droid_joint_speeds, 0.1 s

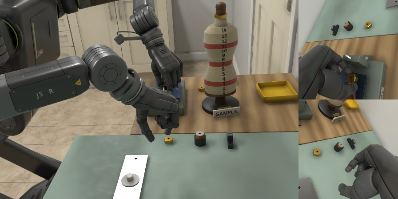R joints 100 80 -90 112 92 -54 -3, 479 -329 103, 0 1 -100, 83 56 0, 15, tips 15 26 124, 15 68 126, 7 43 74, -10 40 66, -21 39 60. L joints 105 23 -103 108 66 -49 44, 473 -48 60, 0 0 -100, -63 78 0, 9, tips 15 -29 125, 15 -64 126, 6 -43 74, -10 -40 66, -21 -39 59. Torso joints 183. Base. Camera 560 -923 518, -14 87 -48, 99 10 -10

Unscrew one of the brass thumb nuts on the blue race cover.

[0.00, 0.00, 0.00, 0.00, 0.00, 0.00, 0.00, 0.84, 0.000, 0.000, 0.000, 0.000, 0.000, 0.000, 0.000, 0.000, 0.000, 0.000, 0.000, 0.000, 0.000, 0.000, 0.000, -0.04, -0.12, 0.05, 0.17, -0.62, -0.55, 1.23, 1.00, 0.002, -0.013, -0.012, 0.004, 0.023, -0.017, 0.000, 0.000, 0.000, 0.000, 0.000, 0.000, 0.000, 0.000, 0.000, 0.000, 0.000, 0.000, 0.00]
